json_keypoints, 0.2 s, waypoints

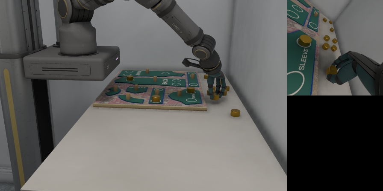R 560 5 33, 0 0 -100, 64 77 0, 24, tips 13 21 104, 18 58 106, 3 57 105. Base. Camera 423 -1047 365, -11 94 -31, 99 12 0
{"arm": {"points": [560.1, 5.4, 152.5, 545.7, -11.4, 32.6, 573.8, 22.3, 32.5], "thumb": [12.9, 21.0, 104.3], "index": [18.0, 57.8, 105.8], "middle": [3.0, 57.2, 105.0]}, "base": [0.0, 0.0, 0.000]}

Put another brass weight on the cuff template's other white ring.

{"arm": {"points": [560.2, 5.5, 165.6, 550.4, -5.7, 45.6, 569.2, 16.8, 45.6], "thumb": [13.3, 32.2, 101.5], "index": [17.4, 48.8, 103.2], "middle": [3.2, 54.5, 104.0]}, "base": [-0.1, 0.0, 0.000]}
